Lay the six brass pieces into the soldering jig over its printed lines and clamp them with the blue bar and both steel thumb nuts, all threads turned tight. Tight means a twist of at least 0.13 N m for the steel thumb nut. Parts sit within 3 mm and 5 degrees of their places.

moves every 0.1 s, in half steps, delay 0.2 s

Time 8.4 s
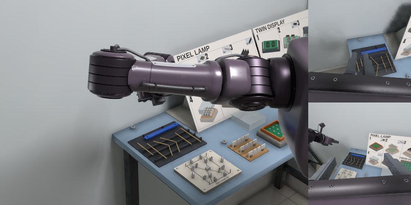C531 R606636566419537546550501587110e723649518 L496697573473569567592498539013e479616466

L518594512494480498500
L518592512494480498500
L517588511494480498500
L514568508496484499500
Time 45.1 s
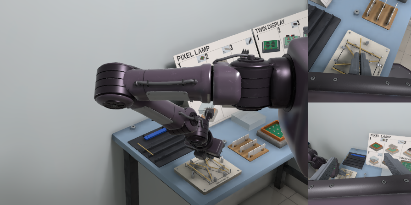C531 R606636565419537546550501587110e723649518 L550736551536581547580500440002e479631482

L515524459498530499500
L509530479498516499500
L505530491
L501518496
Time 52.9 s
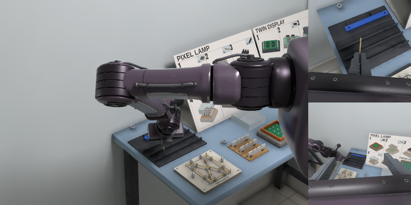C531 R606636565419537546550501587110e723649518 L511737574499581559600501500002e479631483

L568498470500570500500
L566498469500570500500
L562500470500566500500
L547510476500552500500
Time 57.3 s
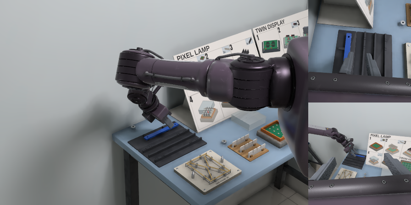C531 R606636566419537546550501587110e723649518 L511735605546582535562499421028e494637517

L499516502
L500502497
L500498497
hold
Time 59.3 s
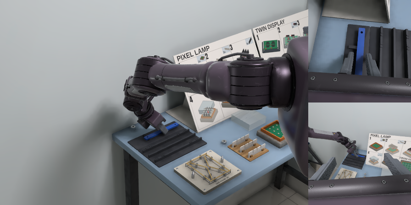C531 R606636566419537546550501587110e724649517 L509747609545582536562500422015e500645521

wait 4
L503496497
hold
hold
hold
L503476497
L505454494
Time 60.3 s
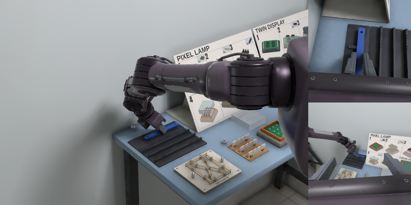C531 R606636566419537546550501587110e724649517 L509747609545582536562500422015e500645521

L514440476
L530440453e454448455
L545460431
L556484417500502500500
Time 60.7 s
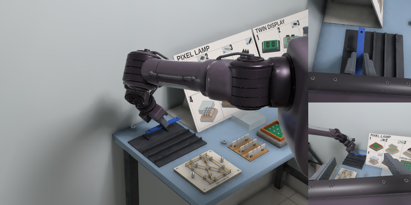C531 R606636566419537546550501587110e724649517 L514734602544582537563501422015e491635513

L560496412
L559496414
L559496414
L560496412
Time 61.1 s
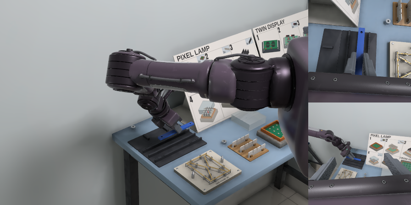C531 R606636565419537546550501587110e724649517 L525734586544582536562501422015e483631499

L560498412498502499500
L559498414
L554498420
L549500426
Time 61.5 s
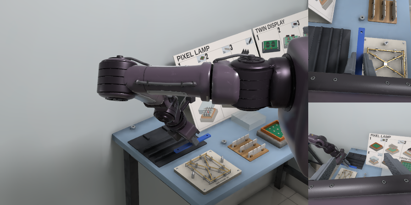C531 R606636565419537546550501587110e723649518 L538733567545582536562501421015e480630487

L538508446
L524520468
L511528483
L503530493
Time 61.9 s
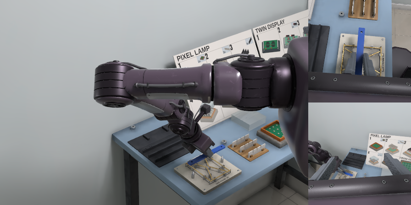C531 R606636565419537546550501587110e723649518 L546736554545582535562500421015e479630483

L503518497
L501504498
hold
hold
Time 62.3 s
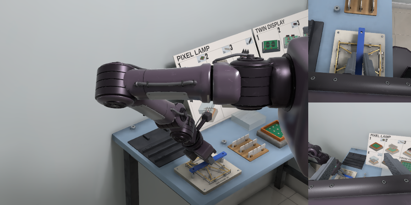C531 R606636566419537546550502587110e723649518 L546740554545582535562500421015e480632486

hold
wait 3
L500500500500498500500
hold
hold
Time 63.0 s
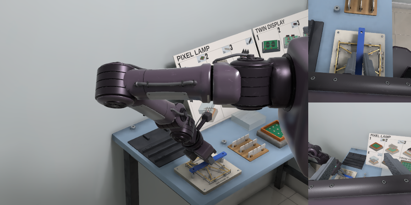C531 R606636566419537546550501587110e723649518 L546740554545582536562500422015e480632486

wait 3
L500500497
hold
hold
L501498498
hold
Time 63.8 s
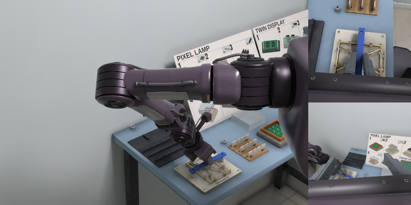C531 R606636566419537546550501587110e723649518 L546740554545582536562500422015e480632486

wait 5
L504500498
L504504498
L501506498
L501506498
L501510498
L501510498
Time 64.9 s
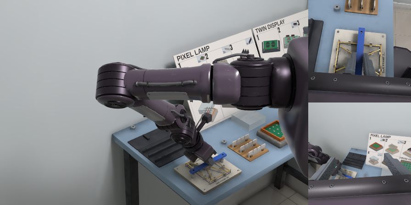C531 R606636565419537546550501587110e723649518 L546741554545582536562500422015e480633487

L501508498
L503506497
hold
L501500498
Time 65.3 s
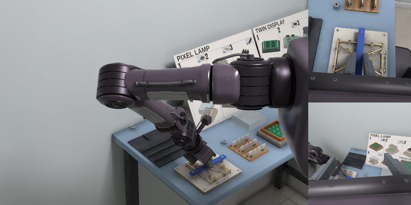C531 R606636566419537546550501587110e723649518 L546744554545582536562500422015e480634488

hold
hold
L501500498500502500513
hold
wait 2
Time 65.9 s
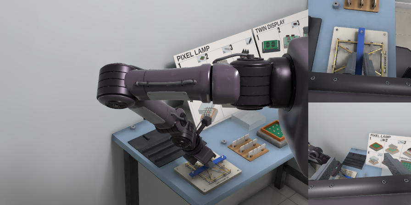C531 R606636565419537546550501587110e723649518 L546744554545582535561500421015e480634488

hold
hold
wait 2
L501478498
L497456503500496500503
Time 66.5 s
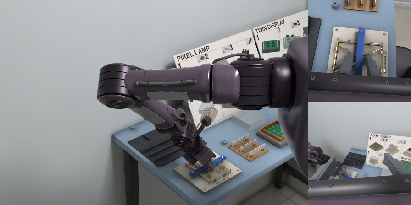C531 R606636566419537546550501587110e723649518 L546744554545582535561500421028e480634488

L480444522498484496500
L456446545495468493500
L436466567492454491500
L424490582489446488500
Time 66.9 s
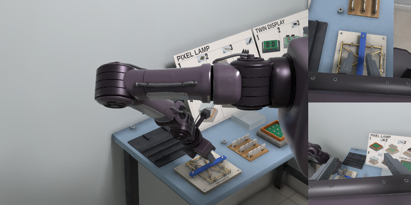C531 R606636565419537546550501587110e723649518 L541734559543581539571497430031e479630482

L420498587487444487500e505502535
L417498587489442488500e507498542
L417496587493442492500
L417498584495440496500
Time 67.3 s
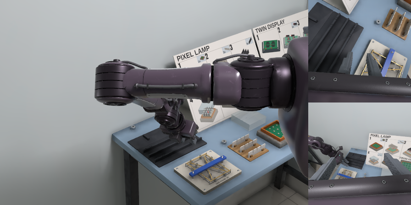C531 R606636566419537546550502587110e723649518 L526733576533582547591485461031e480630488

L412498583501438506500
L410496587506438515500
L409498584507438521500
L410498579507438521500
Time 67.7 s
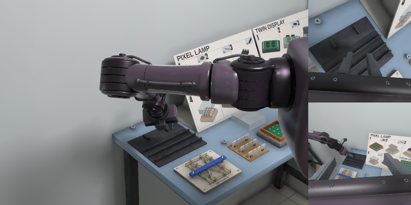C531 R606636565419537546550501587110e723649518 L506732596509582556599485507031e483632498

L418496573505442519500
L429500563505450517500
L451516542503464513500
L471530523502476510500
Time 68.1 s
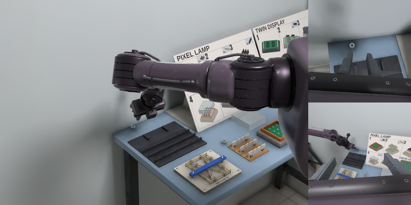C531 R606636566419537546550501587110e723649518 L486732614473579555587496549031e492637514

L485536509501488506500
L497536500500496503500
L503522497
hold
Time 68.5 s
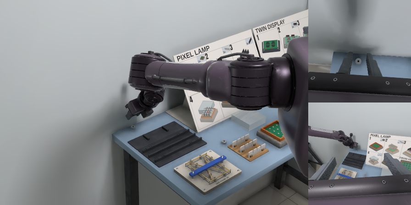C531 R606636566419537546550501587110e724649518 L480739619460577550578500562031e499643521

hold
hold
L501510496
L501524496500502500500
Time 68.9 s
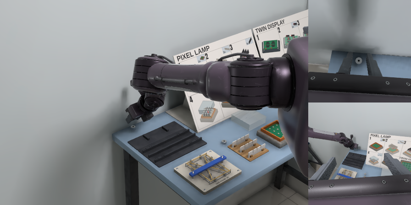C531 R606636566419537546550501587110e723649518 L480741619460576550578500562031e499644521

L503526497
L503522497
L503518497
L503516497
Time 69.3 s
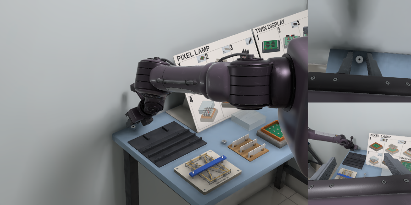C531 R606636566419537546550501587110e723649518 L480747619460577551579500561031e502647522

L501508496
hold
hold
hold
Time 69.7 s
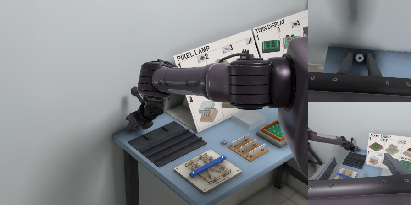C531 R606636566419537546550501587110e723649518 L480750618460577551579500561031e503649522

hold
L501496498
hold
L501496498
hold
hold
L501498498500500500469
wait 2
L503496497
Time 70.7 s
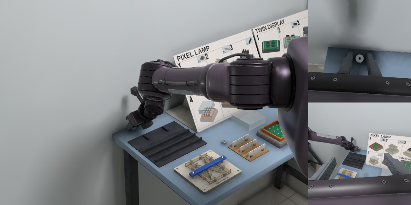C531 R606636566419537546550501587110e723649518 L480749619460577551579500561031e503649523

hold
hold
hold
hold
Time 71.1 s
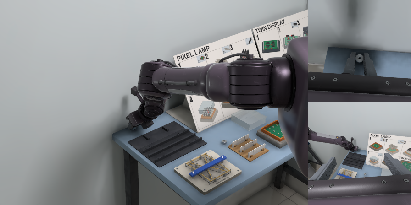C531 R606636566419537546550501587110e723649518 L480749619460577551579500561017e503649523

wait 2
L500476497
L504452495e483470496
L513428487e470454486
L529416477500502500500
L557436458500504500500
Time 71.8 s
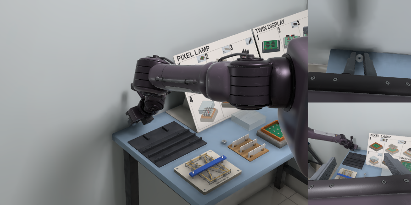C531 R606636566419537546550502587110e723649518 L481740618460576551579500561017e498642520

L583470441500506500500
L595492433500508500500
L598498432500508500500
L598500430500506500500
